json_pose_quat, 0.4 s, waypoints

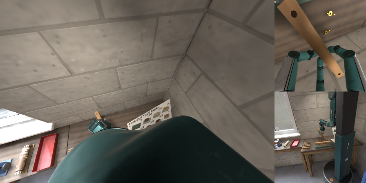R 418 34 157, 52 0 -85, 81 32 49, 26, tips 0 -16 147, 29 16 153, -13 8 147. Base. Camera 83 -47 968, 41 -37 -83, -66 -75 0
{"arm": {"position": [0.418, 0.034, 0.157], "rotation": [0.220, 0.561, 0.782, 0.155], "gripper": 0.026, "thumb": [0.000, -0.016, 0.147], "index": [0.029, 0.016, 0.153], "middle": [-0.013, 0.008, 0.147]}, "base": [0.000, 0.000, 0.000]}

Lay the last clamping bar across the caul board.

{"arm": {"position": [0.382, 0.066, 0.163], "rotation": [0.160, 0.772, 0.582, 0.201], "gripper": 0.011, "thumb": [0.000, -0.009, 0.143], "index": [-0.004, -0.003, 0.135], "middle": [0.002, -0.001, 0.137]}}
